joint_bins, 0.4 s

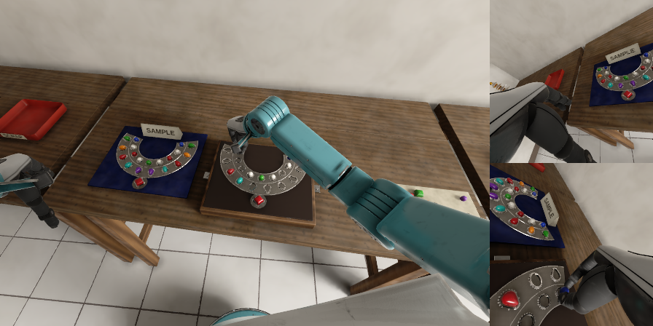R joints 41 12 -37 80 21 -66 15, 577 -94 59, 1 1 -100, 94 34 1, 3, tips 15 33 124, 16 59 126, 7 44 72. L joints 53 70 -57 138 38 -90 81, 412 302 199, 2 1 -100, -94 -34 -2, 96, tips 15 12 123, 21 -106 124, 4 -106 125. Torso joints 366. Base. Head -12 53. Camera 122 -16 593, 59 -13 -80, -21 -98 0

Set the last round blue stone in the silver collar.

126 127 127 125 126 133 128 0 128 128 128 128 128 128 128 128 128 128 128 128 128 128 128 128 255 128 128 128 128 128 128 128 128 128 128 128 128 128 128 128
